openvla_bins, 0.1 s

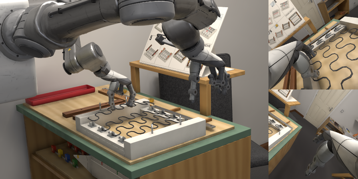R 204 13 1265, 5 96 26, 82 -19 54, 104, tips 9 -10 133, 26 112 135, 7 113 135, -11 43 72. L -46 58 1675, 6 96 26, -81 19 -55, 54, tips 13 -15 134, 26 -85 135, 7 -85 135, -11 -47 60. Base. Camera 592, -5 -96 -26

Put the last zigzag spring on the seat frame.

128 128 128 128 128 128 255 128 128 128 128 128 128 128 128 128 128 128 128 129 131 129 124 126 129 96 128 128 128 128 128 128 128 128 128 128 128 128 128 128 128
